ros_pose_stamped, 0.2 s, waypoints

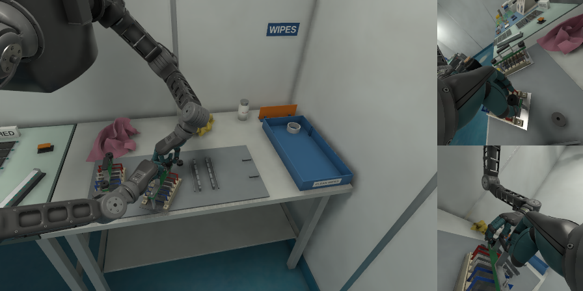R 281 -94 931, 30 65 -70, 30 63 71, 0, tips 21 44 81, 17 49 124, 6 44 74, -10 40 66. L 296 -4 899, 0 1 -100, 90 43 0, 35, tips 15 -23 124, 24 -74 125, 7 -73 125, -10 -40 64. Base. Camera 484 -707 1568, 0 78 -63, 100 5 5
right_pose: {position: {x: 0.2809, y: -0.0943, z: 0.9309}, orientation: {x: 0.201, y: 0.900, z: 0.378, w: 0.084}}
right_gripper: {position: 0.0000}
right_thumb: {thumb_x: 0.0214, thumb_y: 0.0444, thumb_z: 0.0806}
right_index: {index_x: 0.0170, index_y: 0.0487, index_z: 0.1243}
right_middle: {middle_x: 0.0062, middle_y: 0.0436, middle_z: 0.0742}
right_ring: {ring_x: -0.0101, ring_y: 0.0405, ring_z: 0.0661}
left_pose: {position: {x: 0.2964, y: -0.0042, z: 0.8992}, orientation: {x: -0.532, y: -0.847, z: -0.003, w: 0.001}}
left_gripper: {position: 0.0351}
left_thumb: {thumb_x: 0.0155, thumb_y: -0.0232, thumb_z: 0.1238}
left_index: {index_x: 0.0236, index_y: -0.0740, index_z: 0.1248}
left_middle: {middle_x: 0.0066, middle_y: -0.0728, middle_z: 0.1246}
left_ring: {ring_x: -0.0101, ring_y: -0.0403, ring_z: 0.0644}
base: {forward: 0.0000, left: 0.0000, turn_left: 0.000}

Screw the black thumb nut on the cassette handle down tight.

right_pose: {position: {x: 0.2802, y: -0.0957, z: 0.9218}, orientation: {x: 0.204, y: 0.902, z: 0.371, w: 0.084}}
right_thumb: {thumb_x: 0.0213, thumb_y: 0.0445, thumb_z: 0.0806}
right_index: {index_x: 0.0200, index_y: 0.0347, index_z: 0.1183}
right_middle: {middle_x: 0.0061, middle_y: 0.0432, middle_z: 0.0750}
right_ring: {ring_x: -0.0102, ring_y: 0.0405, ring_z: 0.0660}
left_pose: {position: {x: 0.2963, y: -0.0038, z: 0.8979}, orientation: {x: -0.531, y: -0.847, z: -0.006, w: 0.002}}
left_gripper: {position: 0.0241}
left_thumb: {thumb_x: 0.0158, thumb_y: -0.0298, thumb_z: 0.1227}
left_index: {index_x: 0.0236, index_y: -0.0689, index_z: 0.1248}
left_middle: {middle_x: 0.0066, middle_y: -0.0694, middle_z: 0.1243}
left_ring: {ring_x: -0.0100, ring_y: -0.0404, ring_z: 0.0614}
